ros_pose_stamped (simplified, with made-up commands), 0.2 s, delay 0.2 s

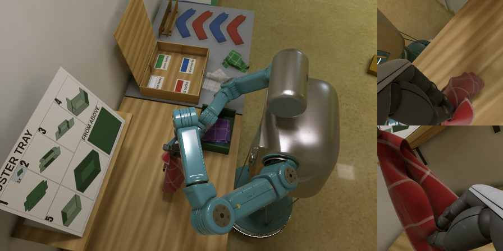R 428 197 192, -22 92 -34, 97 23 0, 0, tips 14 42 124, 22 49 125, 2 46 126. L 446 230 350, 63 0 -78, 78 0 63, 0, tips 16 -42 123, 22 -48 125, 6 -43 123. Base. Camera 283 638 1256, 13 -50 -85, -97 -25 0
right_pose: {position: {x: 0.4284, y: 0.1974, z: 0.1919}, orientation: {x: -0.507, y: -0.642, z: -0.356, w: 0.452}}
right_gripper: {position: 0.0000}
right_thumb: {thumb_x: 0.0144, thumb_y: 0.0415, thumb_z: 0.1244}
right_index: {index_x: 0.0218, index_y: 0.0491, index_z: 0.1253}
right_middle: {middle_x: 0.0023, middle_y: 0.0465, middle_z: 0.1256}
left_pose: {position: {x: 0.4464, y: 0.2300, z: 0.3500}, orientation: {x: 0.668, y: 0.665, z: 0.235, w: 0.236}}
left_gripper: {position: 0.0000}
left_thumb: {thumb_x: 0.0157, thumb_y: -0.0419, thumb_z: 0.1233}
left_index: {index_x: 0.0215, index_y: -0.0480, index_z: 0.1249}
left_middle: {middle_x: 0.0061, middle_y: -0.0426, middle_z: 0.1229}
base: {forward: 0.0000, left: 0.0000, turn_left: 0.000}

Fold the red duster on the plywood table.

right_pose: {position: {x: 0.4350, y: 0.1834, z: 0.1990}, orientation: {x: -0.528, y: -0.655, z: -0.335, w: 0.423}}
right_thumb: {thumb_x: 0.0185, thumb_y: 0.0703, thumb_z: 0.1104}
right_index: {index_x: 0.0187, index_y: 0.0296, index_z: 0.1158}
right_middle: {middle_x: 0.0048, middle_y: 0.0373, middle_z: 0.1202}
left_pose: {position: {x: 0.4485, y: 0.2338, z: 0.3442}, orientation: {x: 0.580, y: 0.753, z: 0.245, w: 0.193}}
left_gripper: {position: 0.0005}
left_thumb: {thumb_x: 0.0185, thumb_y: -0.0675, thumb_z: 0.1107}
left_index: {index_x: 0.0186, index_y: -0.0295, index_z: 0.1156}
left_middle: {middle_x: 0.0048, middle_y: -0.0375, middle_z: 0.1195}
